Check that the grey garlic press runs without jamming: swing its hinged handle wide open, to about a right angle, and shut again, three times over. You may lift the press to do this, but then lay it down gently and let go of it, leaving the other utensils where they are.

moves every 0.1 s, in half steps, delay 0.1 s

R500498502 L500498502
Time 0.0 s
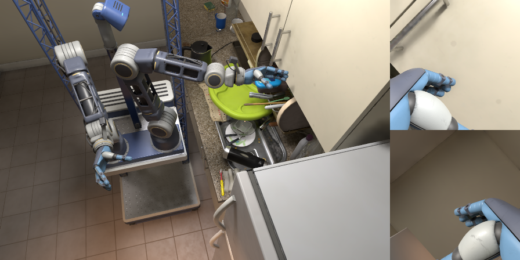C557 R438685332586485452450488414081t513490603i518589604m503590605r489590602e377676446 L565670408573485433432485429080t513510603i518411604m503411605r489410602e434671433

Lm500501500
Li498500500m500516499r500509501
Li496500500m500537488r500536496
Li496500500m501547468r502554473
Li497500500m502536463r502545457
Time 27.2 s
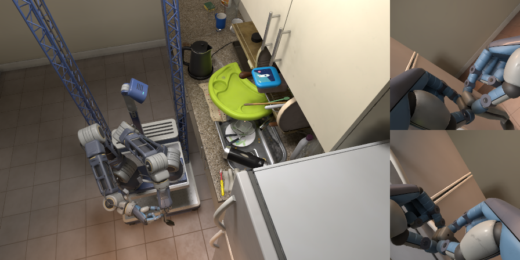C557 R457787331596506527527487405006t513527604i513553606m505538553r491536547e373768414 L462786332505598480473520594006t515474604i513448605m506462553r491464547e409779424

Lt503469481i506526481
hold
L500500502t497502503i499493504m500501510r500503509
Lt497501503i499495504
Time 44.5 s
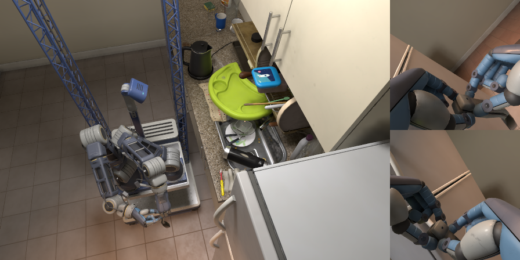C557 R456792330596507527528487405003t513530604i513553605m506538553r491536547e376767412 L460788331503599487469514594009t513477605i513446606m506463562r492466555e408780419

L500500502t502475491i504523490m500500498r500500498
Lt505461480i507534479m500500497
Lt506458476i508537475r500500497
Lt506458475m500500497
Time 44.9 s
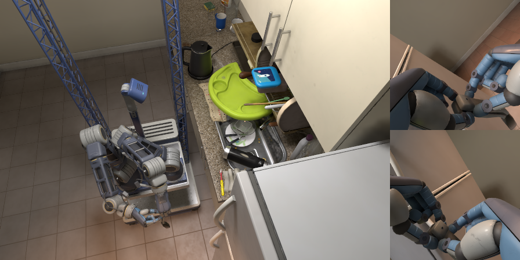C557 R456792330596507527528487405003t512530604i513553605m506538553r491536547e376767412 L460788331503599486469514594007t513475604i513449605m506463560r492466554e408780419

Lr500500498
Li509537475m500500497r500500498
R498498502 L502498502i509538474r500500498
R496500502 L504496502
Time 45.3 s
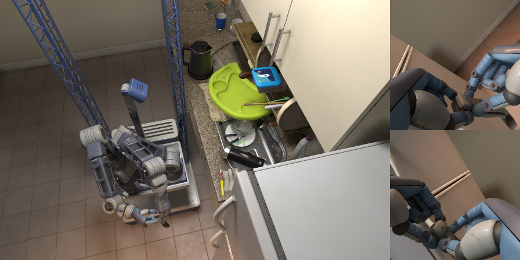C557 R456792330596507527528487405003t512530604i513553605m506538553r491536547e376767412 L460788331503599486469514594006t513474604i513448605m506463557r492466551e408780419

R494500502 Lt506460476i509538474m500500498r500500498
R494500502 L506496504
R494500500 L508494505
R494502500 Lm500499498r500499498e497504490
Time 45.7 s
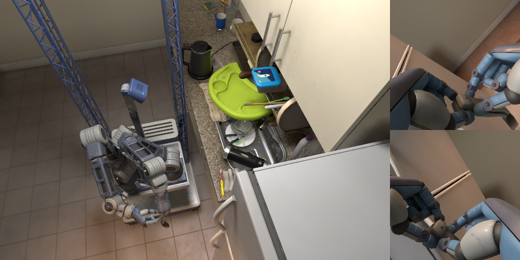C557 R456792330596507527528487405003t513530604i513553605m506538553r491536547e376767412 L460788331503599487469514594006t514475604i513449605m506463555r492466549e408780419

R492502499
hold
hold
L508492505r500499499
R490502499
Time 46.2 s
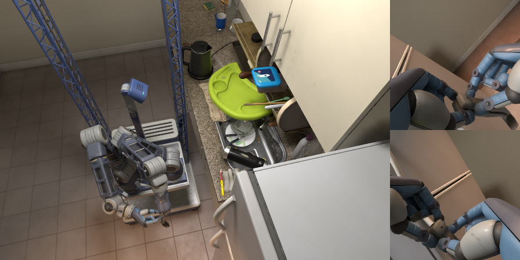C557 R456792330596507528528487405003t513530604i513553605m506538553r491536547e376767412 L460788331503599487469513594007t514475604i513449605m506462553r492465547e407781418

L510492505
R490504497
R490504497
hold
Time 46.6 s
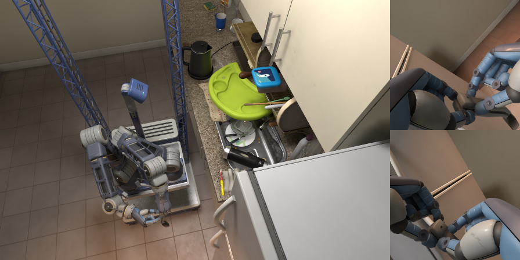C557 R456792330596506528529487405003t514530604i513553605m506538553r491536547e377767412 L461788331503599487470513594007t515475604i513449605m506462553r492464547e407781418

L510490505
hold
hold
R488502497
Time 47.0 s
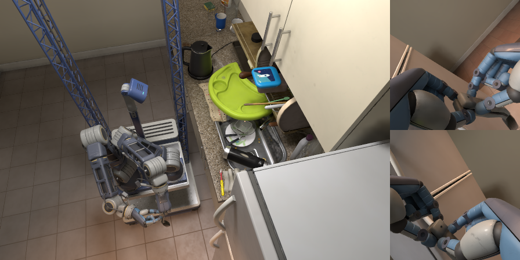C557 R456792330596506528529487405003t514530604i513553605m506538553r491536547e377767412 L461788331503599487470513594007t516475604i513449605m506462553r492464547e408781418

R488504497 L510490505t502459476
Rt504530480i508468477
R498502502 L502494502
Rt497494504i500502502m499499510r500498508 L502496502
